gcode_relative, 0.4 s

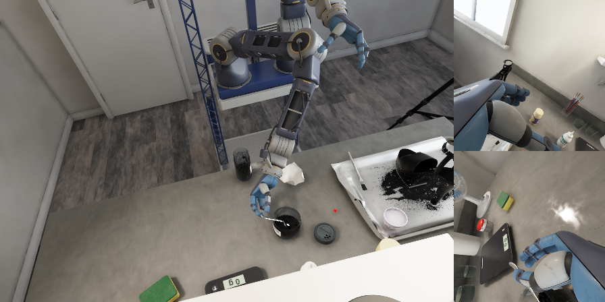R 855 -185 97, 99 -12 -3, -11 -76 -65, 12, tips 13 28 104, 20 53 105, 5 53 104, -8 34 55. L 683 83 448, 70 -61 -38, -61 -78 13, 81, tips 13 10 103, 18 -89 104, 3 -89 105, -11 -90 102. Camera 1288 -267 853, -68 2 -73, 19 97 -15

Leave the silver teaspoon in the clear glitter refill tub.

T1 G91 G1 X11.5 Y-0.5 Z-1.0 A0.5 B0.0 C-0.3 S14.5
T1 M100 (thumb) -0.5 0.7 0.2
T1 M100 (index) 0.0 -0.4 0.5
T1 M100 (middle) 0.0 0.4 -0.1
T1 M100 (ring) 0.0 0.0 1.1
